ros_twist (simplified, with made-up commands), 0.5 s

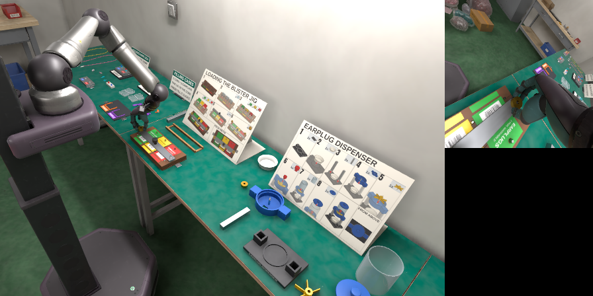R 398 170 853, 0 0 -100, -44 90 0, 20, tips 13 28 124, 24 63 125, 6 63 124, -9 40 61, -21 40 56. Base. Camera -114 -956 1683, 54 57 -62, 76 -65 5

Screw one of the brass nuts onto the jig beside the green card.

twist: {linear: {x: 0.002, y: 0.000, z: -0.001}, angular: {x: 0.00, y: 0.01, z: -2.06}}
gripper: {position: 0.005}
thumb: {thumb_x: 0.000, thumb_y: 0.000, thumb_z: 0.000}
index: {index_x: 0.000, index_y: 0.000, index_z: 0.000}
middle: {middle_x: 0.000, middle_y: 0.000, middle_z: 0.000}
ring: {ring_x: -0.001, ring_y: 0.001, ring_z: -0.008}
little: {little_x: -0.001, little_y: 0.000, little_z: -0.004}
cmd_vel: {linear: {x: 0.000, y: 0.000}, angular: {z: 0.000}}
